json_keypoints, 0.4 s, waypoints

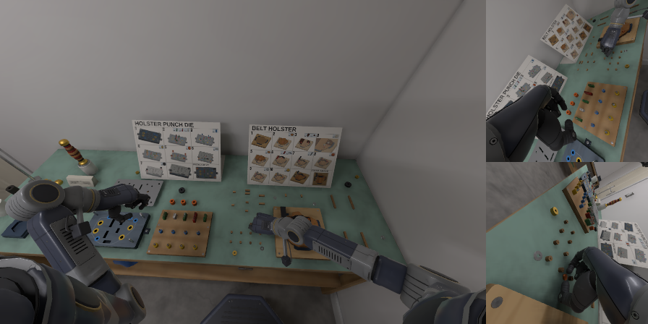R 427 -57 -1, 40 -4 -91, 10 99 0, 8, tips 17 30 106, 18 61 107, 7 44 67, -10 41 60, -21 41 54. L 359 356 233, 0 0 -100, -78 63 0, 10, tips 17 -29 107, 18 -65 108, 6 -44 74, -10 -40 66, -22 -39 59. Base. Head 3 48. Camera 112 5 769, 67 3 -74, 5 -100 0
{"right": {"points": [378.7, -52.5, 108.5, 425.5, -70.9, -1.3, 428.3, -43.5, -1.2], "thumb": [17.3, 29.7, 106.4], "index": [18.3, 60.9, 107.4], "middle": [6.5, 43.7, 66.5], "ring": [-9.5, 41.4, 60.1], "little": [-21.3, 40.5, 53.7]}, "left": {"points": [358.7, 355.2, 352.7, 347.2, 365.1, 232.7, 370.8, 346.1, 232.7], "thumb": [17.3, -28.8, 106.5], "index": [17.8, -64.8, 108.0], "middle": [6.3, -43.5, 74.2], "ring": [-10.1, -40.1, 66.0], "little": [-21.6, -39.2, 59.2]}, "base": [0.0, 0.0, 0.000], "head": [0.052, 0.838]}

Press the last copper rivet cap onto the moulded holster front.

{"right": {"points": [378.5, -52.4, 108.5, 425.0, -73.0, -1.4, 428.3, -41.4, -1.3], "thumb": [17.3, 28.0, 106.3], "index": [17.2, 66.0, 107.4], "middle": [6.5, 43.5, 74.3], "ring": [-10.5, 41.4, 63.5], "little": [-21.5, 40.5, 58.2]}, "left": {"points": [358.5, 355.4, 352.7, 347.0, 365.3, 232.7, 370.7, 346.1, 232.7], "thumb": [17.3, -28.7, 106.5], "index": [17.8, -64.7, 107.9], "middle": [6.3, -43.7, 73.6], "ring": [-10.4, -40.5, 65.4], "little": [-21.2, -38.8, 58.9]}, "head": [0.054, 0.838]}
